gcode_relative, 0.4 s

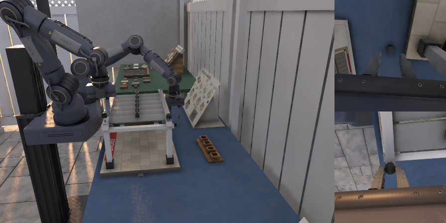R 240 -329 1051, 0 -1 -100, 100 1 0, 21. L 579 116 842, 0 0 -100, -100 0 0, 38. Base. Camera 401 -1339 1428, 9 93 -35, 99 -10 -2

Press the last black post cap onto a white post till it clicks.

T1 G91 G1 X-0.3 Y0.1 Z-2.3 A0.0 B0.0 C-0.2 S0.0
T2 G91 G1 X0.0 Y0.8 Z-6.8
